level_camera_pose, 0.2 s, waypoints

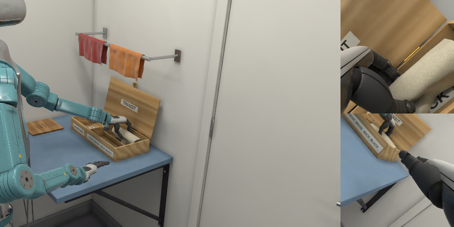R -243 826 1274, 18 91 37, 39 -41 82, 30, tips 56 104 74, 27 144 97, 5 154 102. L -168 814 1767, 33 91 26, -71 42 -57, 32, tips 16 -21 125, 21 -68 126, 4 -67 126. Base. Camera 1675, 3 36 93, 100 -9 0
R439706568518591537539459582030t500500500i500500500m500500500 L458703692533591526429542443032t500500500i500500500m500500500 B500500500

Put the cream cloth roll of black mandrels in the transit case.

R439706568519591537539459582030t500500499m500499500 L457704691533591526429542444018t502463487i499523492m501513495
